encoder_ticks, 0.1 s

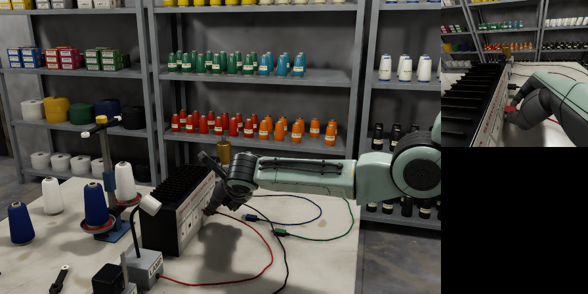R joints 0 27 57 -44 -61 122, 780 -122 61, 60 -1 -80, -7 -100 -5, 3, tips 19 40 148, 21 71 150, 8 54 76, -14 52 67. Torso joints 735. Camera 316 767 599, 41 -84 -34, -90 -43 -3
2044,2360,2698,1545,1359,3440,3,19,40,148,21,71,150,8,54,76,-14,52,67,735

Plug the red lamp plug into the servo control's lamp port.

2043,2369,2685,1542,1364,3444,0,24,60,141,25,48,141,8,54,76,-14,52,68,735
